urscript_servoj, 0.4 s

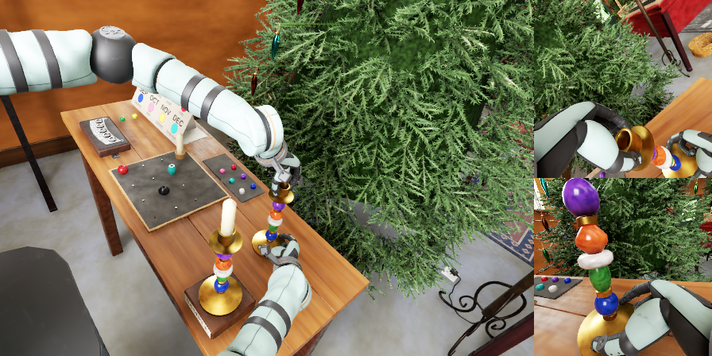R joints 37 7 -22 47 84 -32 9, 579 -10 15, 2 80 -60, 100 -1 2, 38, tips 22 5 105, 19 74 106, 5 37 55. L joints 88 26 -83 75 79 -83 106, 576 0 211, -1 -1 -100, -99 -10 1, 29, tips 13 -20 105, 20 -61 106, 6 -62 105. Torso joints 361. Base. Camera 172 -323 662, 56 52 -64, 76 -63 15
servoj([0.6437, 0.1237, -0.3827, 0.8137, 1.4731, -0.5587, 0.1519]) # right
rq_move(135) # right
set_thumb([0.022, 0.005, 0.105]) # right
set_index([0.019, 0.074, 0.106]) # right
set_middle([0.005, 0.037, 0.055]) # right
servoj([1.5389, 0.4456, -1.4542, 1.3040, 1.3865, -1.4536, 1.8489]) # left
rq_move(164) # left
set_thumb([0.013, -0.020, 0.105]) # left
set_index([0.020, -0.061, 0.106]) # left
set_middle([0.006, -0.062, 0.105]) # left
set_torso([0.361])
set_base([0.000, 0.000, 0.0000])

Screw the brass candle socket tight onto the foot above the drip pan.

servoj([0.6582, 0.1123, -0.3903, 0.7689, 1.4624, -0.5557, 0.1555]) # right
rq_move(182) # right
set_thumb([0.014, 0.013, 0.104]) # right
set_index([0.014, 0.066, 0.106]) # right
set_middle([0.005, 0.038, 0.053]) # right
servoj([1.5445, 0.4162, -1.4532, 1.2687, 1.4052, -1.5157, 1.9278]) # left
rq_move(220) # left
set_thumb([0.013, -0.025, 0.104]) # left
set_index([0.019, -0.054, 0.105]) # left
set_middle([0.006, -0.058, 0.105]) # left
set_base([0.000, 0.000, -0.0002])
